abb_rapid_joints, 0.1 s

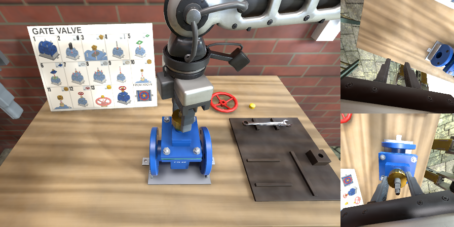R joints 108 21 -97 112 -75 84 162, 344 -24 207, 0 0 -100, -95 -31 0, 42. L joints 122 75 -96 130 -68 104 -114, 300 284 274, 0 0 -100, 17 -99 0, 33. Torso joints 353. Base. Head 0 49. Camera 118 0 476, 66 0 -75, 0 -100 0
T_ROB_R: MoveAbsJ [107.7,21.0,-96.9,112.3,-74.7,83.6,161.5], vmax, fine, tool0;
T_ROB_R: g_MoveTo 42.2;
T_ROB_L: MoveAbsJ [121.5,75.5,-95.7,129.7,-67.9,103.9,-113.5], vmax, fine, tool0;
T_ROB_L: g_MoveTo 32.7;
Set_torso [353.3];
Set_base [0.0,0.0,0.0];
Set_head [0.0,48.7];

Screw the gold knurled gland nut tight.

T_ROB_R: g_MoveTo 57.2;
